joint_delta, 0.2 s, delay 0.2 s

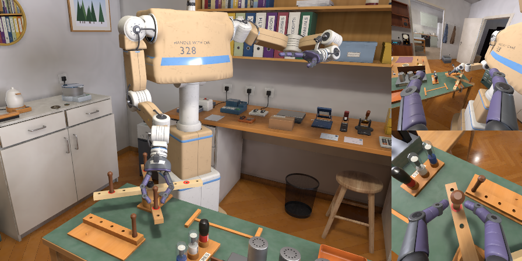R joints -4 -2 -4 83 32 -40 97, 407 -368 119, 54 -35 -77, -54 -84 0, 30, tips 0 -24 146, 0 23 146. L joints 53 64 -37 76 -84 65 122, 374 294 556, 2 -100 -7, -97 -3 22, 126, tips 0 75 146, 0 -74 147. Torso joints 716. Base. Camera 1204 -711 666, -80 50 -33, 53 85 1

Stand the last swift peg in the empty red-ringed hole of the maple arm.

R482497488551531475471523t500487500i500513500 L499500500500500500500500
